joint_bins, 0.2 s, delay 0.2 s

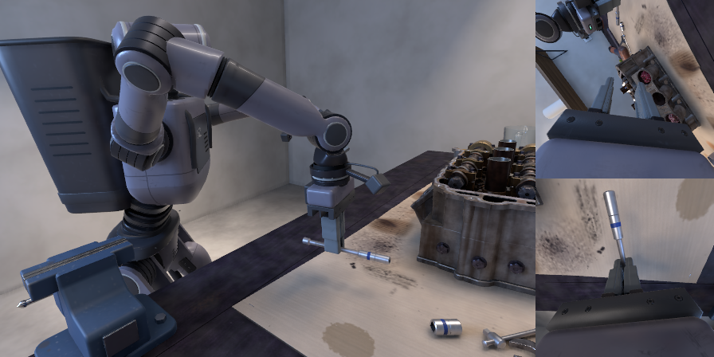R joints -33 133 9 93 -51 58 45, 450 -436 71, 6 2 -100, -59 -80 -5, 7. L joints 100 7 -95 82 -98 20 -108, 517 -183 207, 36 -86 -36, 46 50 -73, 39. Torso joints 325. Camera 329 -961 358, 1 96 -28, 100 -2 -5

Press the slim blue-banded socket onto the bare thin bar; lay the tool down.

119 127 128 128 126 119 129 0 128 128 128 128 128 128 128 106 128
